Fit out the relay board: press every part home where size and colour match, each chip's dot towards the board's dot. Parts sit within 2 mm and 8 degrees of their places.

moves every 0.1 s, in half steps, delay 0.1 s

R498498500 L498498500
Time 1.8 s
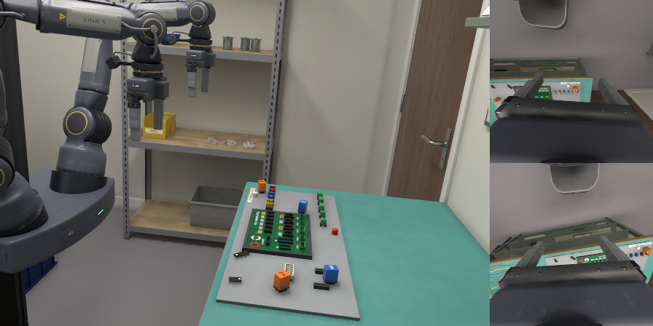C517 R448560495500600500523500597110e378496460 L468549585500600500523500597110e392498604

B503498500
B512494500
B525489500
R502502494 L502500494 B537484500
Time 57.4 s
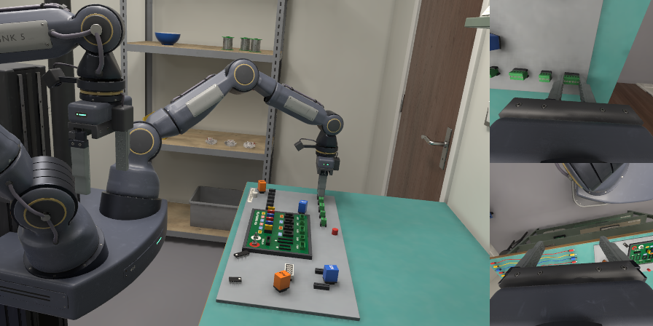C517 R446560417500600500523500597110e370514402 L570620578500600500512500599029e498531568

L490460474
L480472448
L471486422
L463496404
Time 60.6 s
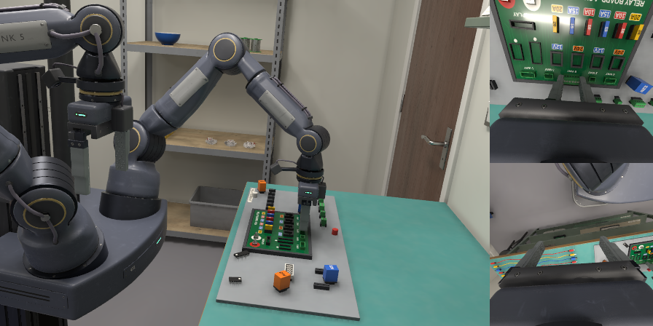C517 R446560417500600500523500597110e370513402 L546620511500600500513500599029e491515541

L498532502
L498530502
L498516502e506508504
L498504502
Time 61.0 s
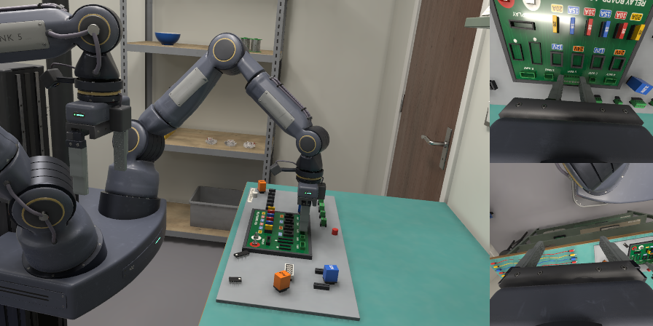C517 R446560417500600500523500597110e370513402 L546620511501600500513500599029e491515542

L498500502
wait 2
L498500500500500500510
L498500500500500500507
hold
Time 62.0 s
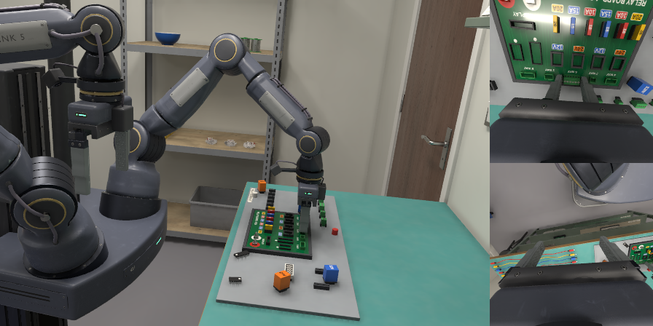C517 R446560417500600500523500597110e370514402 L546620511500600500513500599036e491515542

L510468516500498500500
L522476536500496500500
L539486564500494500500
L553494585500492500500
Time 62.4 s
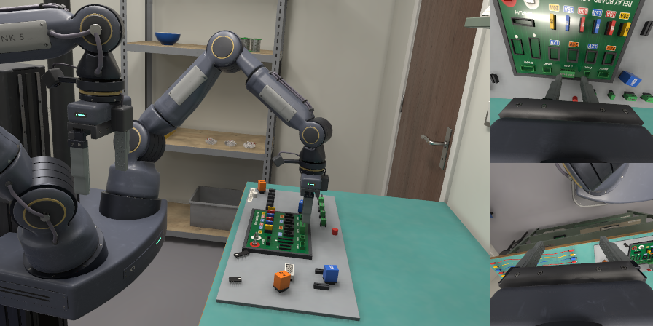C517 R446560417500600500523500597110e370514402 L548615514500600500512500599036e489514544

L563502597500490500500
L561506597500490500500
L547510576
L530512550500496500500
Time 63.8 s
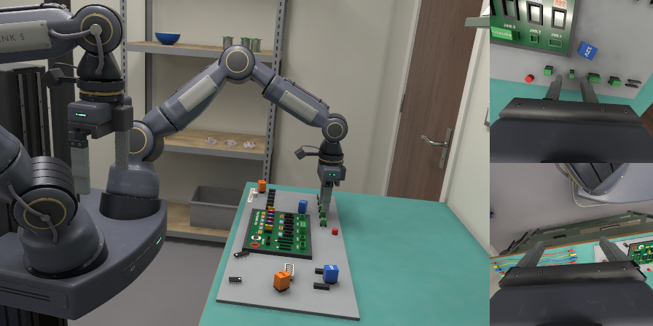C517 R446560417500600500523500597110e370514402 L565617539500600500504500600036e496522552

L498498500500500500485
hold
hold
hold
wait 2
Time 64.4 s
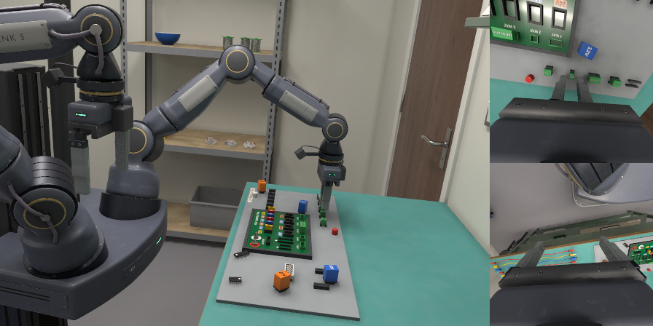C517 R446560417500600500523500597110e370514402 L565617539500600500504500600021e496522552

L498506502500504500500
L498520502500512500500
L498528502500516500500
L500524500
L500516500
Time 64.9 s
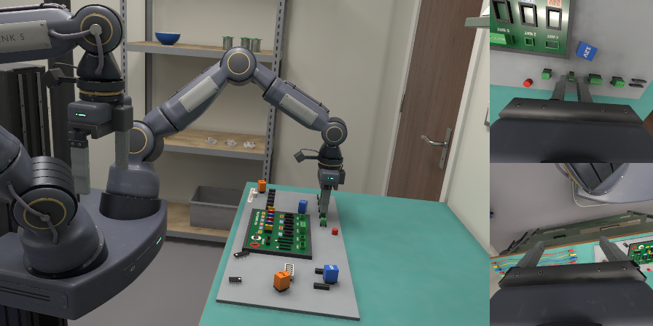C517 R446560417500600500523500597110e370514402 L565620539499600500511500599021e497524553

hold
hold
hold
L498498500500500498479
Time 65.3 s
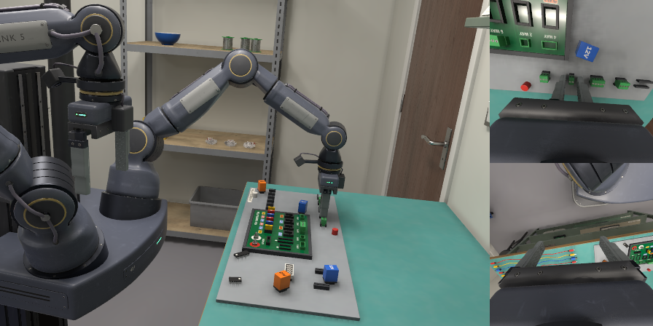C517 R446560417500600500523500597110e370514402 L565623539500600500512500599021e498525553

hold
L498498500500500500500
hold
hold
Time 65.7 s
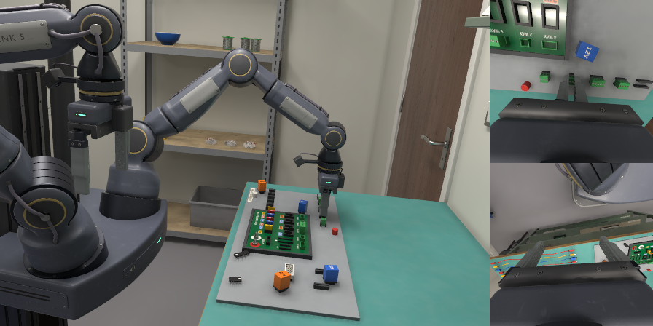C517 R446560417500600500523500597110e370514402 L565623539500600500512500599009e498524553

hold
L498488500
L498468500
L492456494
L480460482
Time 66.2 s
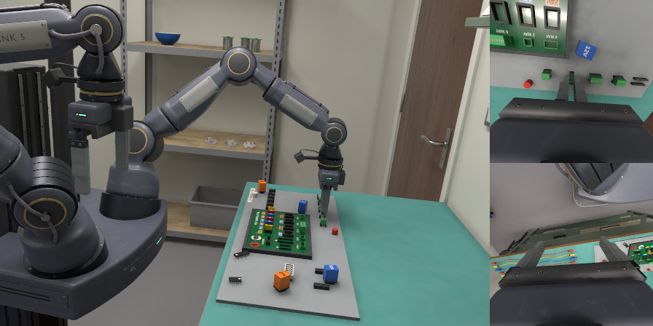C517 R446560417500600500523500597110e370514402 L564617539500600500512500599009e496522553

L462474462
L439486443500502500500
L429496433
L433504437
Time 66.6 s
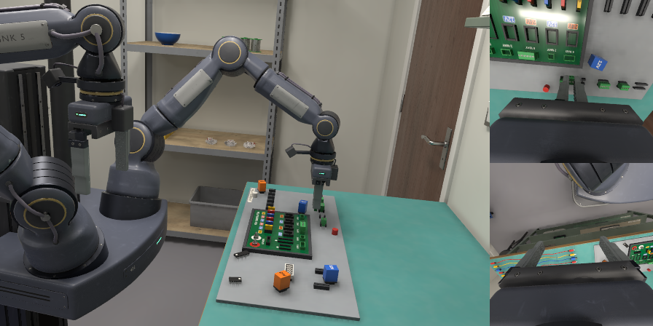C517 R446560417500600500523500597110e370514402 L554614528500600500512500599009e490515550

L452508452
L476510476
L490510492
L496506500
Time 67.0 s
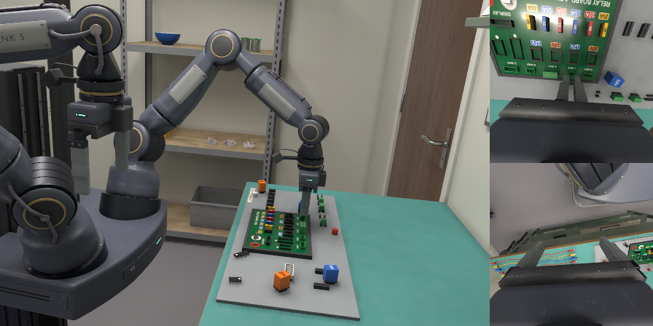C517 R446560417500600500523500597110e370514402 L548616521500600500513500599009e488513547

L498500502500502500500
L498498502
hold
L498502502
L500508502
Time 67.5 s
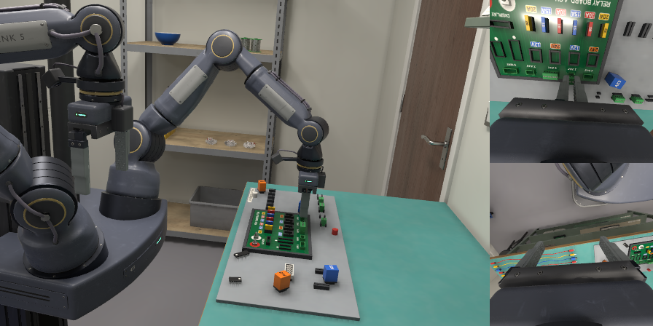C517 R446560417500600500523500597110e370514402 L547616521500600500513500599009e488513547

L500514502
L498520502
L498526502
L498532502
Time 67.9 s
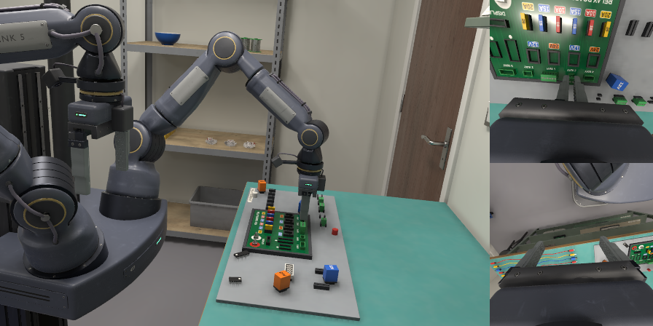C517 R446560417500600500523500597110e370514402 L547620522500600500513500599009e490515547

L498532502
hold
L498524502
L498508502
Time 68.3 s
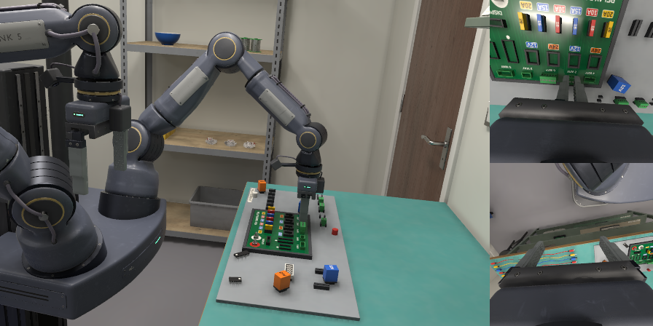C517 R445560417500600500523500597110e370513402 L547620522501600500513500599009e490515547

L498500502
hold
hold
hold
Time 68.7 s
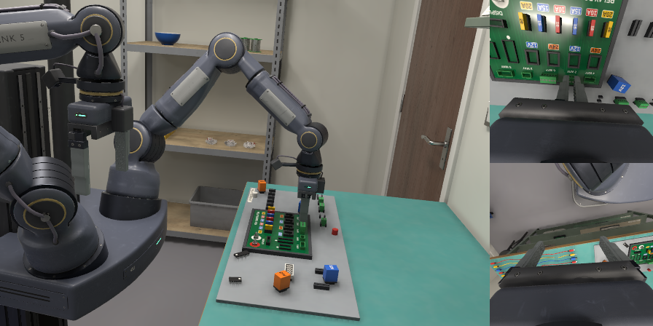C517 R446560417500600500523500597110e370514402 L547620522500600500513500599009e490515547

hold
L498500502500500500522
hold
hold
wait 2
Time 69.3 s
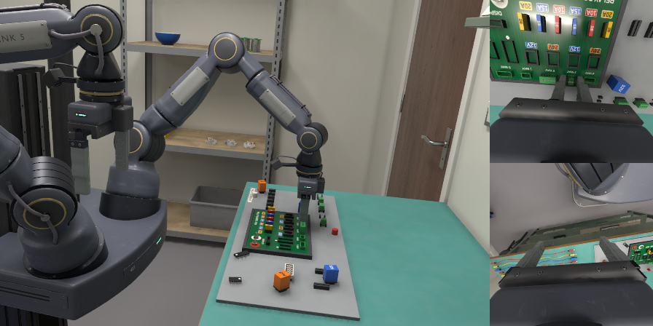C517 R446560417500600500523500597110e370514402 L547621522500600500513500599029e490515547

hold
L500486502
L502468504
L508460520
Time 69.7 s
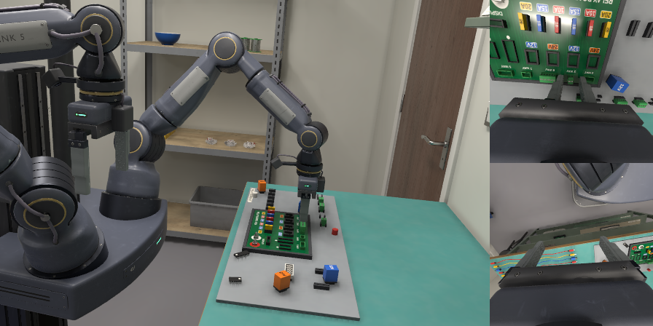C517 R446560417500600500523500597110e370514402 L548618522500600500513500599031e489514548

L520464544
L533476572
L541488590
L547496602
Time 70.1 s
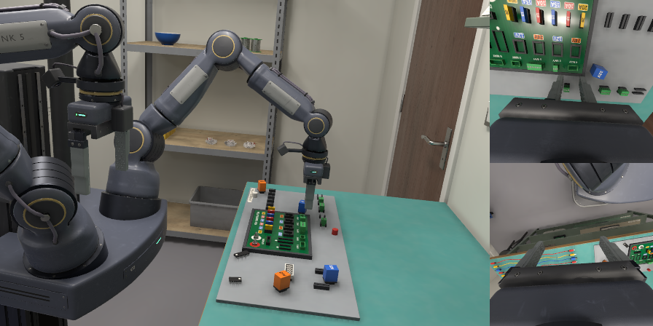C517 R446560417500600500523500597110e370514402 L553613533500600500513500599031e488514551

L547500602500498500500
L547502602
L545508600
L539514584
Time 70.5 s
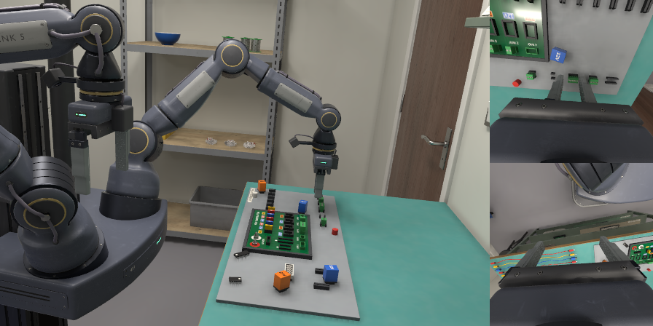C517 R446560417500600500523500597110e370514402 L563613554500600500513500599031e492519558

L529520564
L516518536
hold
hold
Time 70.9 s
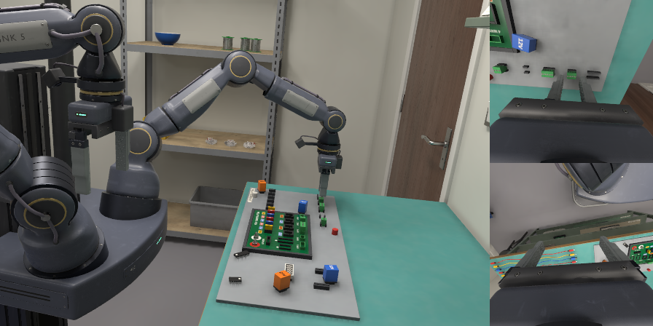C517 R446560417500600500523500597110e370514402 L568617565500600500513500599031e497526563

L498498500
hold
L498506500
L496520498500502500500
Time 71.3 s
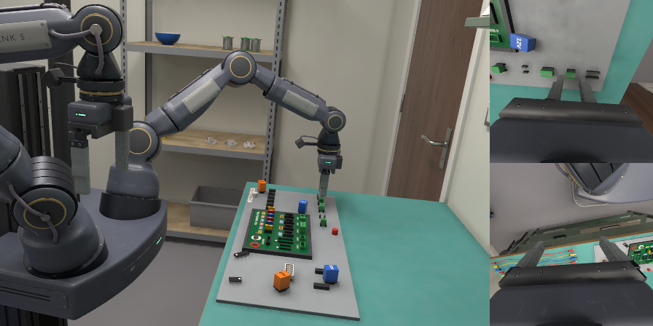C517 R446560417500600500523500597110e370514402 L568617565500600500513500599031e497526562

L496528500
L498526500
L498514500
hold
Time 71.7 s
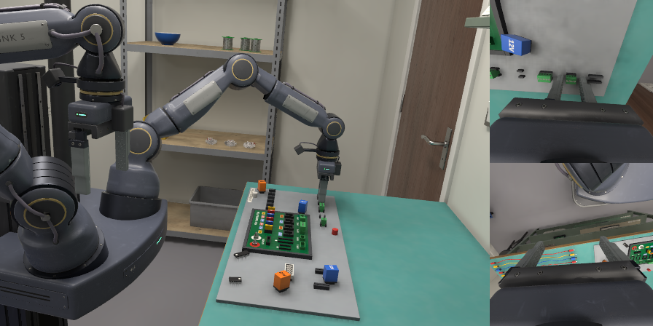C517 R446560417500600500523500597110e370514402 L568622565500600500513500599031e498528563

L498500500
hold
hold
L498498500500500500469
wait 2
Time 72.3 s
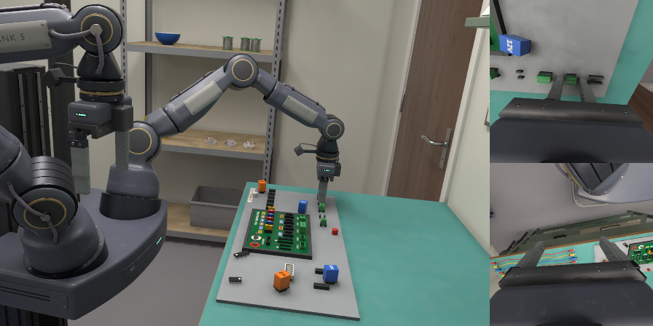C517 R446560417500600500523500597110e370514402 L568623565500600500513500599021e498528563

hold
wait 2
L498488498
L498468498
L492450486
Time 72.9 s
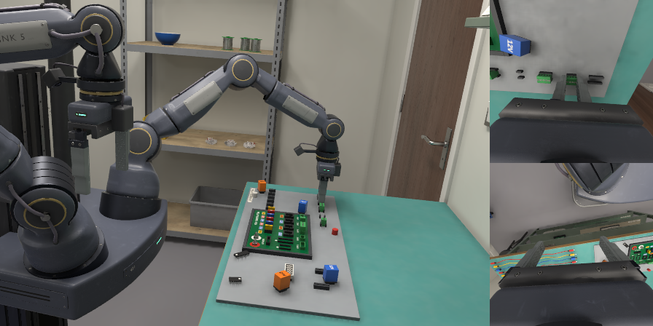C517 R446560417500600500523500597110e370514402 L568621565500600500513500599019e497527562

L480442468
L468454450
L461474436e472466488
L457492428
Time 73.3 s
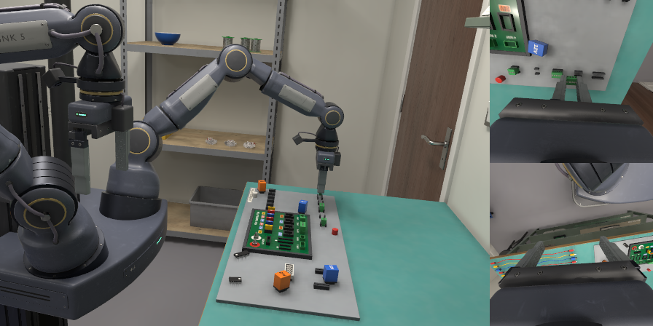C517 R446560417500600500523500597110e370514402 L565612559500600500513500599019e493521560

L457498428
L457498430
L455500428
L457502432
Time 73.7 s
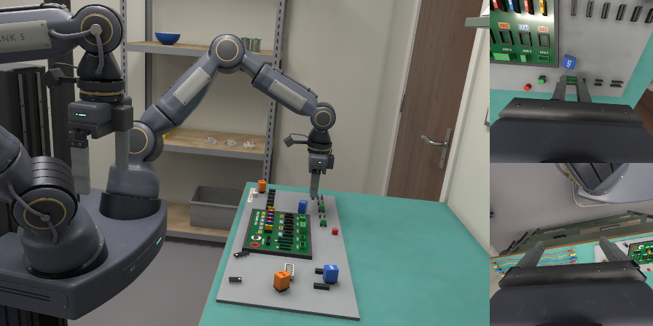C517 R446560417500600500523500597110e370514402 L556611544500600500513500599019e488515557

L463510442
L476518460
L486526476
L494522492
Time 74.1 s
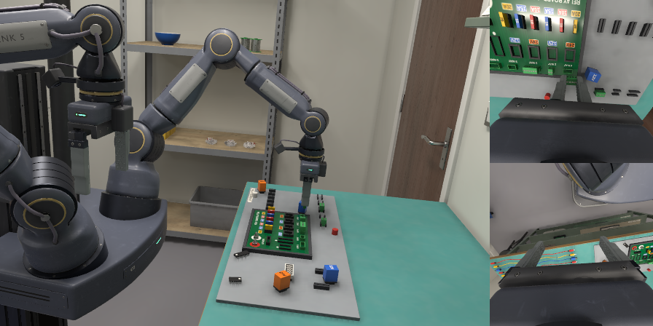C517 R446560417500600500523500597110e370514402 L549614532500600500513500599019e487513552

L498512500
L498502502
hold
hold
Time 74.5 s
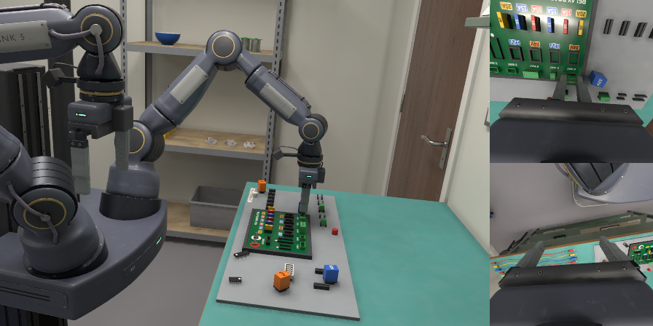C517 R446560417500600500523500597110e370514402 L549616531500600500513500599019e488514552

L498504500
L496510500
L496518502
L498524502
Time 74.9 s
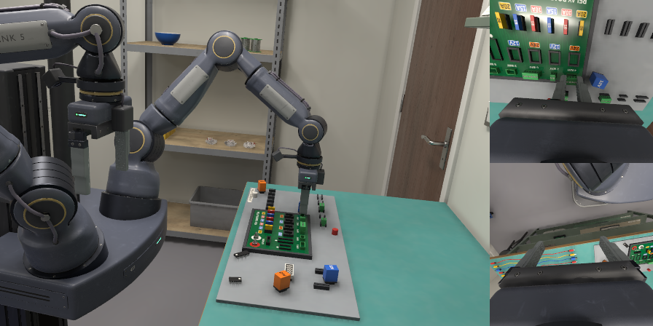C517 R446560417500600500523500597110e370514402 L548618531500600500513500599019e488514552

L498530502
L498530502
L498532502
L498530502
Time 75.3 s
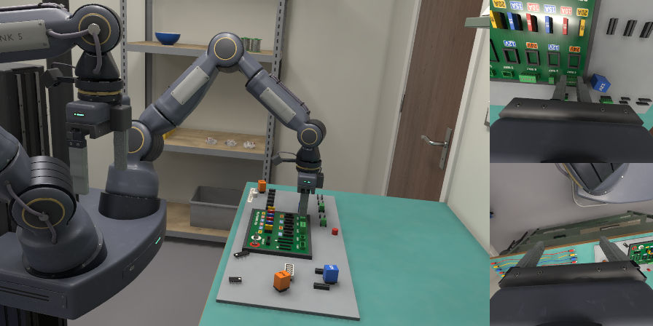C517 R445560417500600500523500597110e370513402 L548620531500600500513500599019e489515552

L498516502
L498502502
L498500502
hold
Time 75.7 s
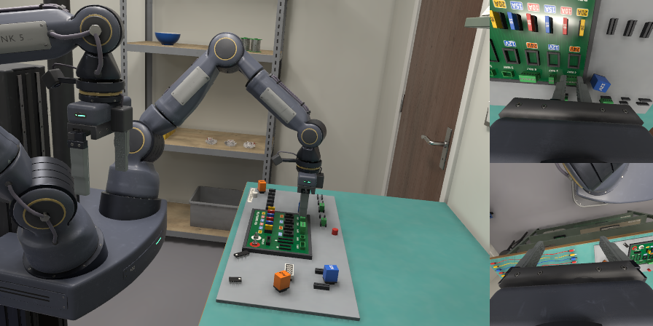C517 R446560417500600500523500597110e370514402 L548620531500600500513500599019e489515552

hold
hold
L498500502500500500517
hold
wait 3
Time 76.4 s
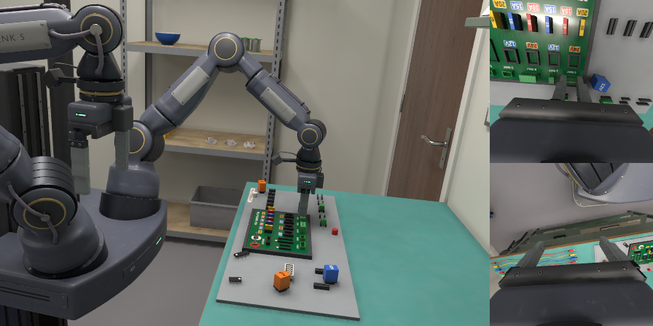C517 R446560417500600500523500597110e370514402 L548620531500600500513500599029e489515552

L498498500
L498486500
L500468502
L510458512
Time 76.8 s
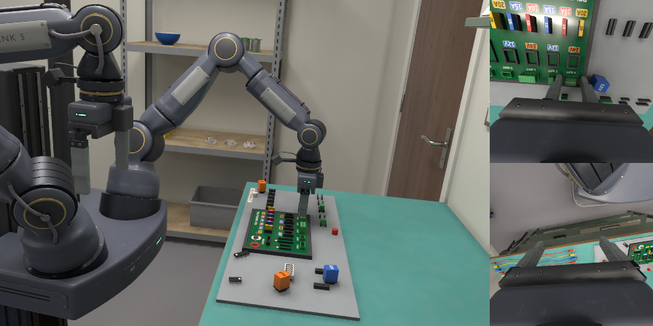C517 R446560417500600500523500597110e370514402 L548620531500600500513500599036e489515552

L524464528
L538478546500498500500
L547490558
L551500564
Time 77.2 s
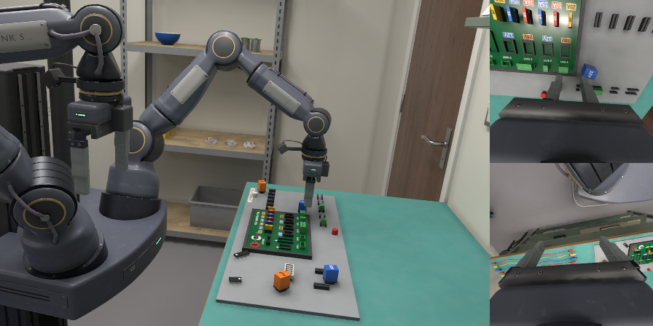C517 R446560417500600500523500597110e370514402 L554613538500600500513500599036e489516555

L553506563
L547514556
L534520542
L518518524
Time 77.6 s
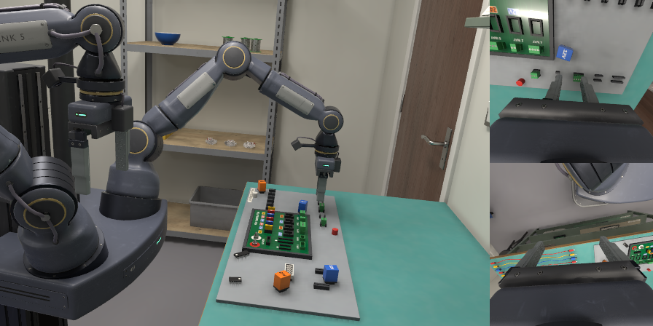C517 R446560417500600500523500597110e370514402 L564614549500600500513500599036e494521557

hold
hold
hold
hold
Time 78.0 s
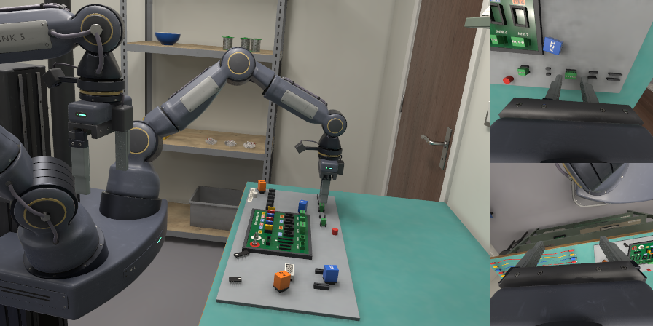C517 R446560417500600500523500597110e370514402 L566617552500600500513500599036e496524558

L498512500
L498526500
L498530500
L498522500
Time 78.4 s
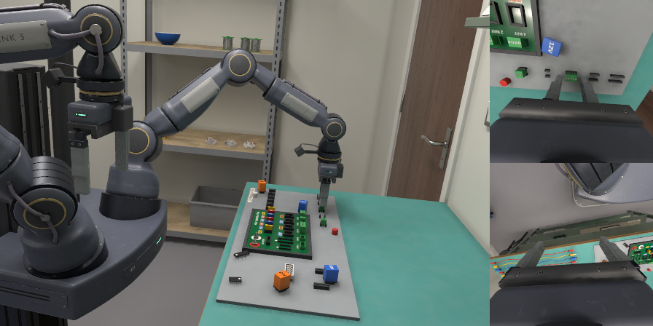C517 R446560417500600500523500597110e370514402 L566621552500600500513500599036e497525558

L498512500
hold
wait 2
L498498500500500500464
hold
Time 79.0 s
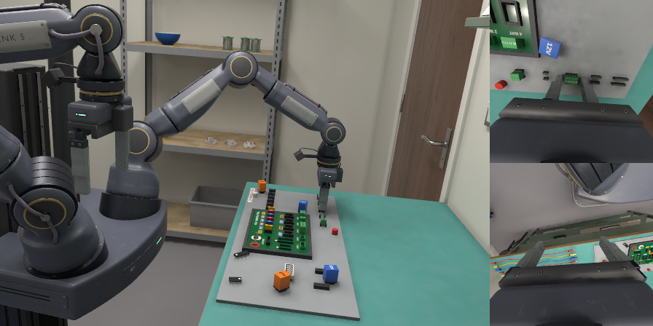C517 R446560417500600500523500597110e370514402 L566622552500600500513500599036e498526558

hold
hold
hold
hold
L498488498
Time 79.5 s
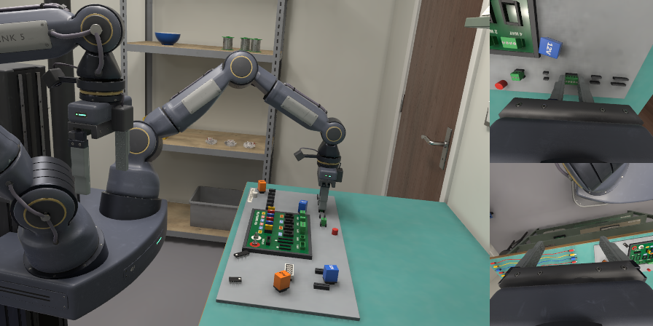C517 R446560417500600500523500597110e370514402 L566622552500600500513500599024e498526558

L496468496
L492452482
L482452458
L473462434
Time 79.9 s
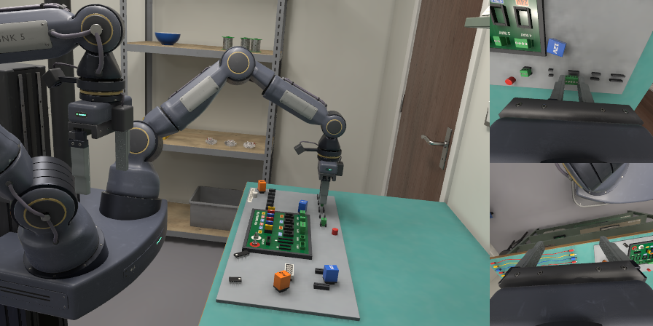C517 R446560417500600500523500597110e370514402 L565615548500600500513500599024e495522557

L467480418
L465494410
L463500408
L463500404
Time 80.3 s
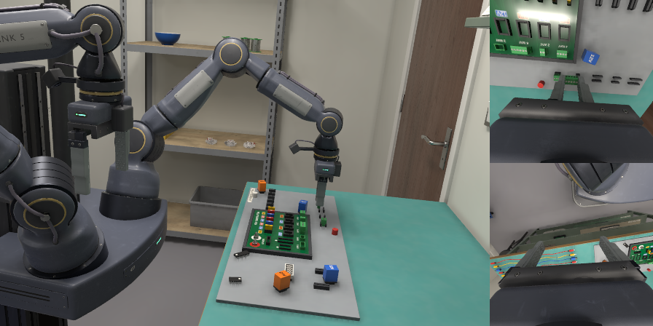C517 R446560417500600500523500597110e370514402 L559613533500600500513500599024e492518552

L463498406
L463498406
L463498410
L463500408
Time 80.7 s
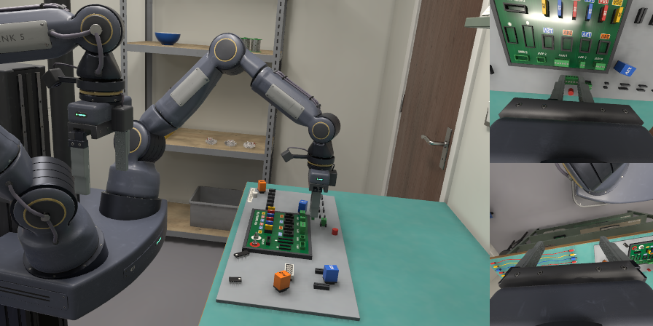C517 R446560417500600500523500597110e370514402 L551612511500600500513500599024e490515541

L463500408
L465502414
L469506424
L478512448
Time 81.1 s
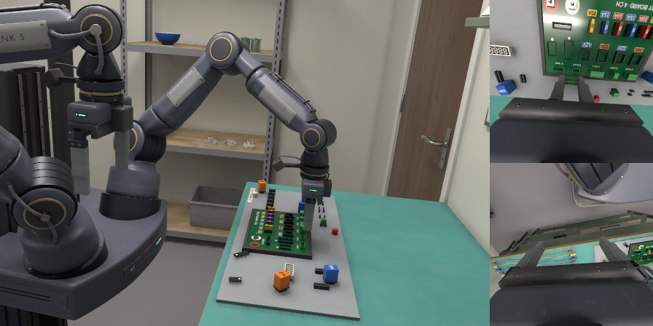C517 R446560417500600500523500597110e370514402 L544613492500600500513500599024e490515532

L490518474
L494518492
hold
hold
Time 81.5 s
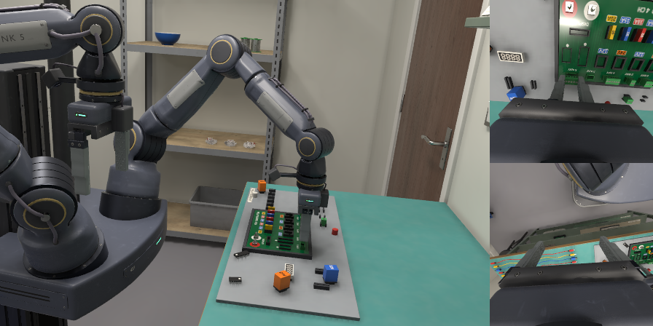C517 R446560417500600500523500597110e370514402 L543617489500600500513500599024e491516530

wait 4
L500498502
hold
hold
hold
L500506502e506504506
L500512502
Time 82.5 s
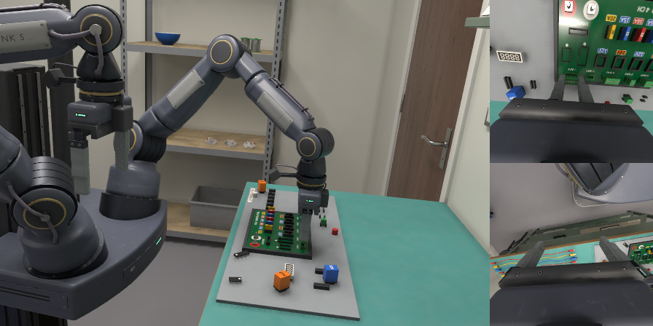C517 R446560417500600500523500597110e370514402 L543616489500600500513500599024e491516530

L500518504
L498524502
L498530502
L500532502
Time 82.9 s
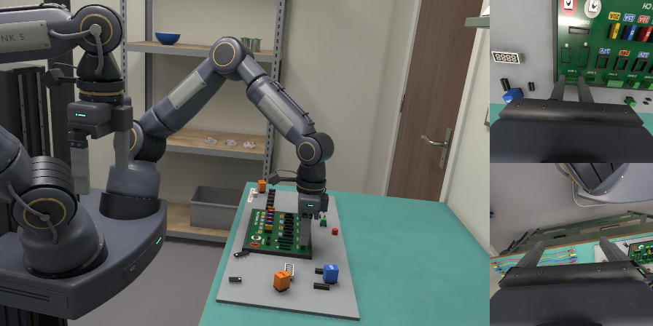C517 R446560417500600500523500597110e370513402 L543620489500600500513500599024e493517530

L500536504
L500532504500500500500
L500518504
L500504504
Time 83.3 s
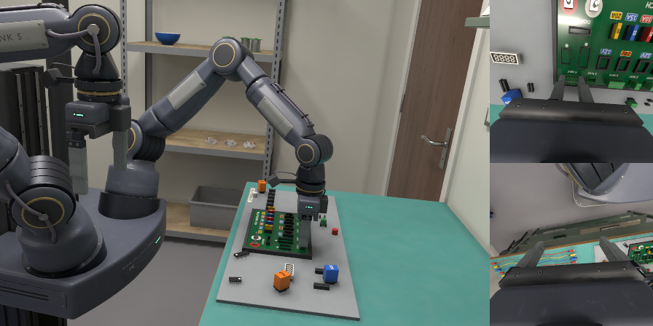C517 R445560417500600500523500597110e370513402 L543620489500600500513500599024e493518530

L500502504
hold
L500500504
hold
